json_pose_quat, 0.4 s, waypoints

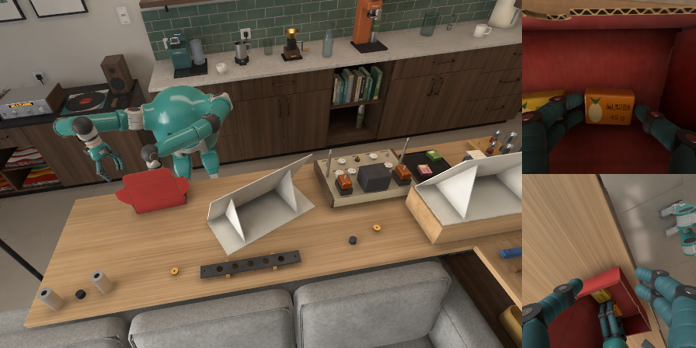R 504 -285 1017, 14 15 -98, -91 42 -7, 64, tips 0 -41 146, 12 40 147, -12 40 147. L 600 -86 897, 14 1 -99, 5 100 2, 63, tips 0 41 145, 12 -39 147, -12 -39 147. Base. Camera 1575 207 1854, -72 10 -68, 20 98 -7
{"right": {"position": [0.504, -0.285, 1.017], "rotation": [0.101, -0.538, 0.836, 0.024], "gripper": 0.064, "thumb": [0.000, -0.041, 0.146], "index": [0.012, 0.040, 0.147], "middle": [-0.012, 0.040, 0.147]}, "left": {"position": [0.600, -0.086, 0.897], "rotation": [0.070, 0.023, 0.997, 0.007], "gripper": 0.063, "thumb": [0.000, 0.041, 0.145], "index": [0.012, -0.039, 0.147], "middle": [-0.012, -0.039, 0.147]}, "base": [0.000, 0.000, 0.000]}

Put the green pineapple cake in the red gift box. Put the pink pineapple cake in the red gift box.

{"right": {"gripper": 0.063}, "left": {"position": [0.593, -0.078, 0.965], "rotation": [0.070, 0.053, 0.996, 0.004], "gripper": 0.064, "index": [0.012, -0.040, 0.147], "middle": [-0.012, -0.040, 0.147]}}
